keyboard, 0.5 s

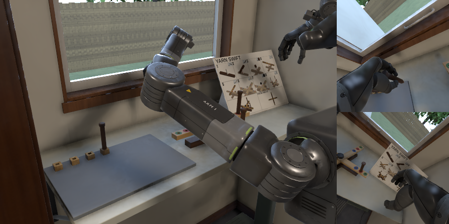R 478 224 1101, 0 100 0, -59 0 81, 58, tips 15 10 124, 21 83 125, 4 83 125, -12 83 122, -27 86 109. L -43 324 1029, 0 100 0, 81 0 -59, 9, tips 15 -34 124, 24 -58 125, 7 -59 125, -10 -41 61, -21 -40 56. Base. Camera 1406, 0 37 93, 100 1 0

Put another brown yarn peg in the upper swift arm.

L> d93 f12 w72 x9
